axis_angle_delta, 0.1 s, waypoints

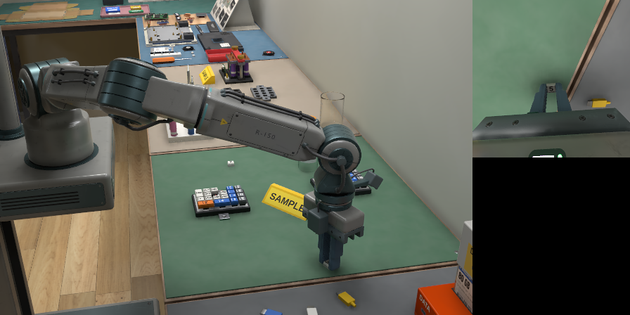R 563 -421 15, -1 0 -100, 39 -92 0, 16. Base. Camera 249 -1245 652, 15 88 -44, 98 -18 -2

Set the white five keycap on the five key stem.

position: 0.0 0.0 0.0; gripper: 1.1
base: 0.1 0.0 0.0
